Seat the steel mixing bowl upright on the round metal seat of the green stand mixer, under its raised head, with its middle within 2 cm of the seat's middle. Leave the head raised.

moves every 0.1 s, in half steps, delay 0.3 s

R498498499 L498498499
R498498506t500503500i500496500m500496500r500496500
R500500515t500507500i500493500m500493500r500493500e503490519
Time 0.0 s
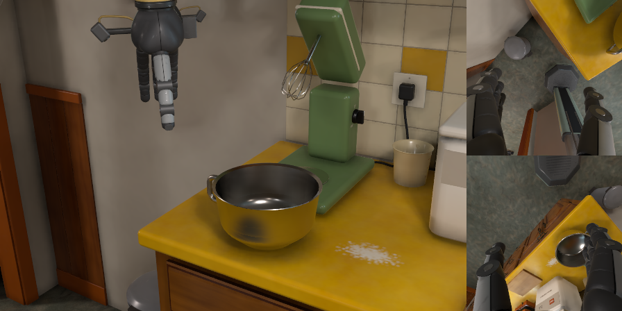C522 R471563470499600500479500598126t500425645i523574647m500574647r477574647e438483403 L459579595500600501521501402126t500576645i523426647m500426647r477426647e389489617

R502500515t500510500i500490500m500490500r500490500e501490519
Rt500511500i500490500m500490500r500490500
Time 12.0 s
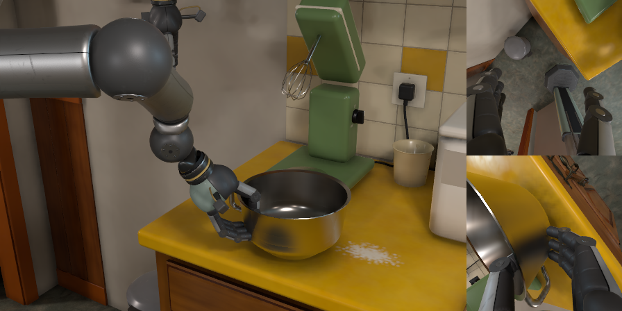C522 R502635502555582517422557476013t500483645i523512647m500513647r477512647e467535425 L459578595500600501521501402126t500576645i523426647m500426647r477426647e389489617

Rt500504500i500501499r500500499
Rt500506500r500501500
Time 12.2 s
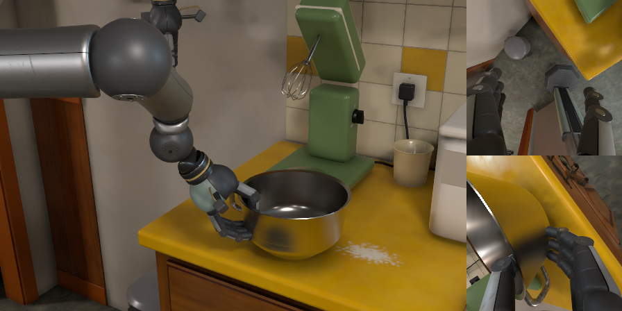C522 R502635502555582517422557476011t500485645i523510647m500514647r477509647e467535425 L459579595500600501521501402126t500576645i523426647m500426647r477426647e389489617

Rt500506499
Rt500504498i500498500m500497499r500497499
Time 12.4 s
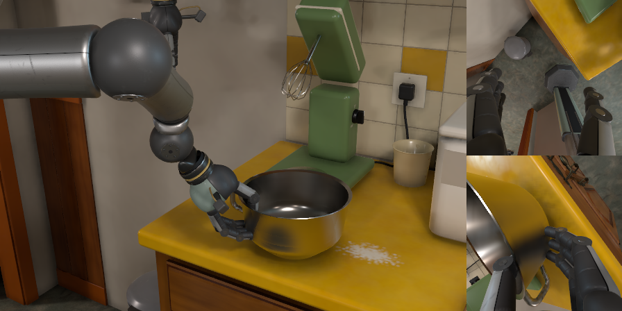C522 R502635502555582517422557476010t500487645i523509647m500514647r477507647e467535425 L459579595500600501521501402126t500576645i523426647m500426647r477426647e389489617

R497500497t500513493i500493497m500491497r500491496
Rt500521487i500487494m500487494r500485493
Rt500524485i500487494m500487494r500485493
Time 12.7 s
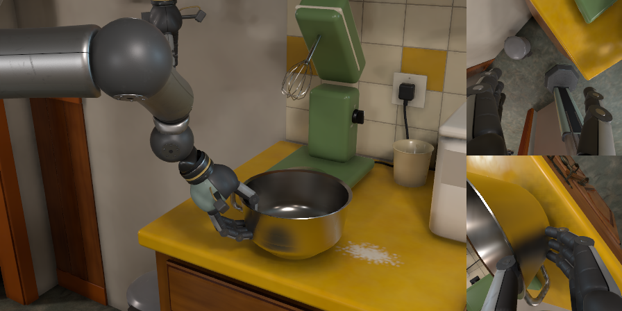C522 R503634502555582517422557476005t500491645i523510646m500514647r477508647e467535425 L459579595500600501521501402126t500576645i523426647m500426647r477426647e389489617

Ri500487494m500488495r500485493
Rt500523486
hold
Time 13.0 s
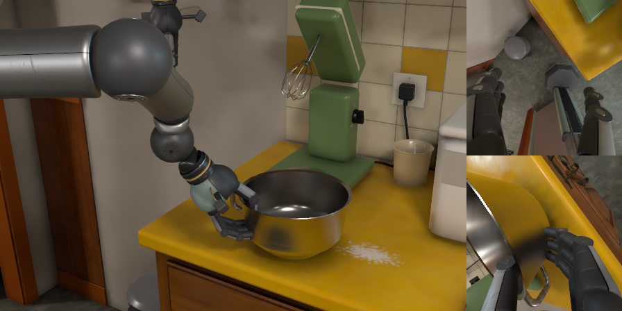C522 R503635502554582517422557476001t500492644i523508646m500511646r477507646e467535425 L459579595500600501521501402126t500576645i523426647m500426647r477426647e389489617

hold
R497482497
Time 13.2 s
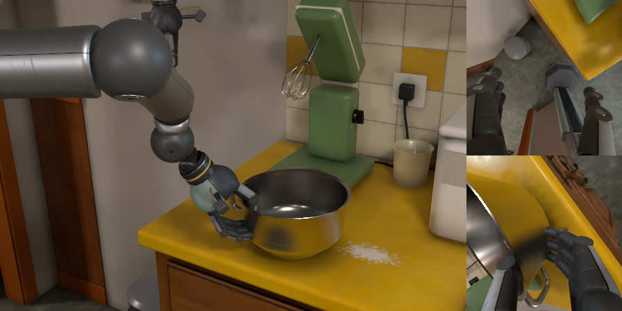C522 R502635501554582517421557476000t500492644i523508646m500510646r477506646e467535425 L459579595500600501521501402126t500576645i523426647m500426647r477426647e389489617

R497464497
R498444499
R498430499
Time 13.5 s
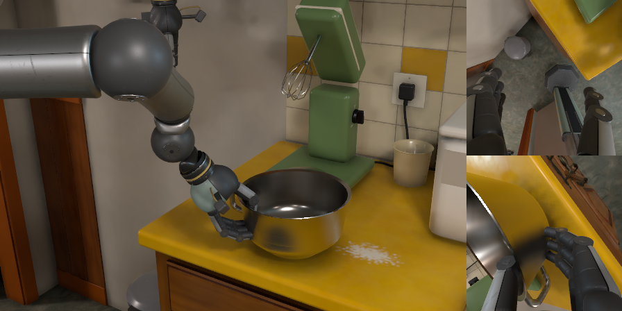C522 R502635501554583517421556476000t500492644i523508646m500510646r477506646e467535425 L459579595500600501521501402126t500576645i523426647m500426647r477426647e389489617

R496430499
R496442499
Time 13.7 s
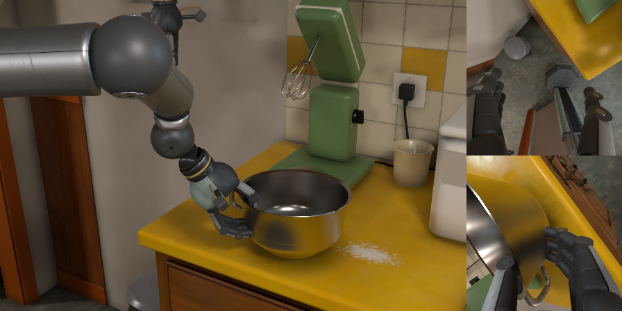C522 R502632501553583517421556475001t500492644i523508646m500511646r477507646e467533424 L459579595500600501521501402126t500576645i523426647m500426647r477426647e389489617

R498466499
R499488498
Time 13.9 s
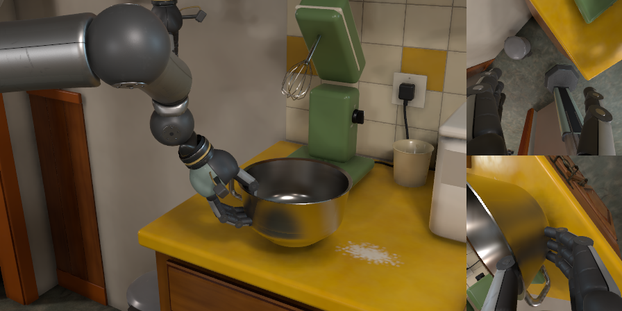C522 R502625501553583517421556475001t500492644i523508646m500511646r477507646e467529423 L459579595500600501521501402126t500576645i523426647m500426647r477426647e389489617

hold
hold
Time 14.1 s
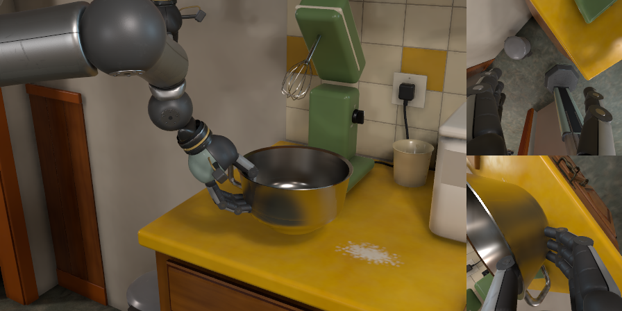C522 R502619501553583517421556475001t500492644i523508646m500511646r477507646e466526422 L459578595500600501521501402126t500576645i523426647m500426647r477426647e389489617

R496494499502500494500
hold
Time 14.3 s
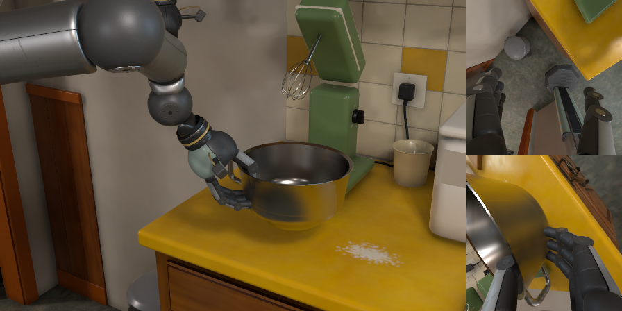C522 R502618501553583517421556475001t500492644i523508646m500511646r477507646e466525422 L459579595500600501521501402126t500576645i523426647m500426647r477426647e389489617

R497494510
R504496532
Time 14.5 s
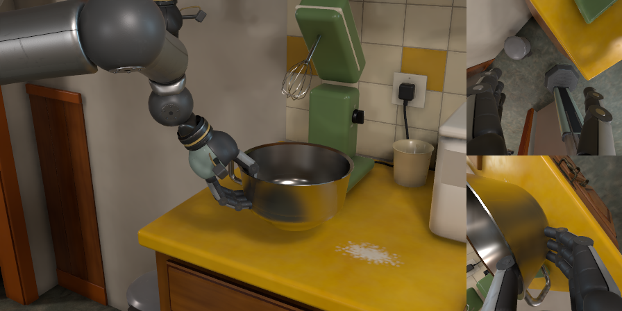C522 R502618501553583517421556475001t500492644i523508646m500511646r477507646e466525422 L459579595500600501521501402126t500576645i523426647m500426647r477426647e389489617

R509496558e508502562
R514494580e507500583
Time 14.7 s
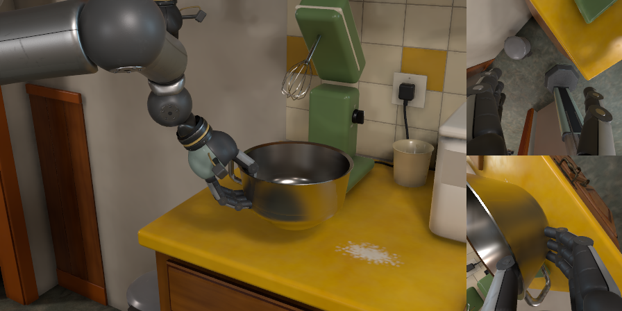C522 R502618501554582517421557475001t500492644i523508646m500511646r477507646e466525422 L459579595500600501521501402126t500576645i523426647m500426647r477426647e389489617

R518494594
R519494600
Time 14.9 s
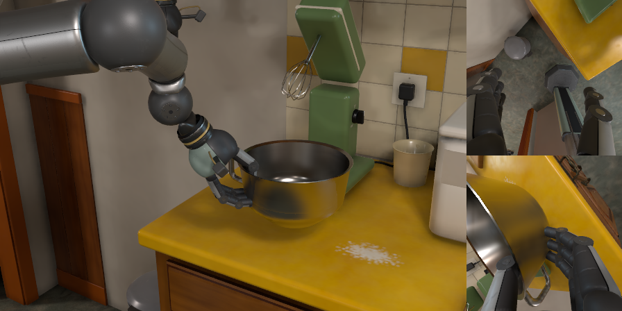C522 R503618504554582517421557475001t500492644i523508646m500511646r477507646e467526426 L459578595500600501521501402126t500576645i523426647m500426647r477426647e389489617

R517494600t500522487r500484492
R517494600
